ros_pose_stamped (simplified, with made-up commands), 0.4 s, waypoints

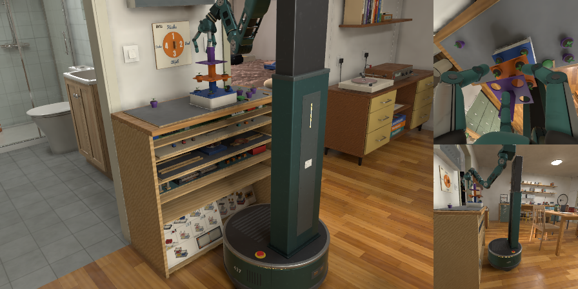R 516 -22 1094, -4 24 -97, -80 -59 -11, 68, tips 0 -42 153, 36 21 153, -36 21 152. Base. Camera -976 1150 1307, 72 -59 -37, -65 -76 -4
pose: {position: {x: 0.5157, y: -0.0221, z: 1.0942}, orientation: {x: -0.888, y: 0.445, z: 0.072, w: 0.097}}
gripper: {position: 0.0676}
thumb: {thumb_x: 0.0000, thumb_y: -0.0425, thumb_z: 0.1525}
index: {index_x: 0.0363, index_y: 0.0209, index_z: 0.1528}
middle: {middle_x: -0.0363, middle_y: 0.0209, middle_z: 0.1522}
base: {forward: 0.0000, left: 0.0000, turn_left: 0.000}

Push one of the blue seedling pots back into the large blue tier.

pose: {position: {x: 0.4567, y: -0.1237, z: 1.0137}, orientation: {x: -0.848, y: 0.498, z: 0.069, w: 0.168}}
gripper: {position: 0.0677}
thumb: {thumb_x: 0.0000, thumb_y: -0.0421, thumb_z: 0.1525}
index: {index_x: 0.0361, index_y: 0.0214, index_z: 0.1527}
middle: {middle_x: -0.0361, middle_y: 0.0214, middle_z: 0.1522}
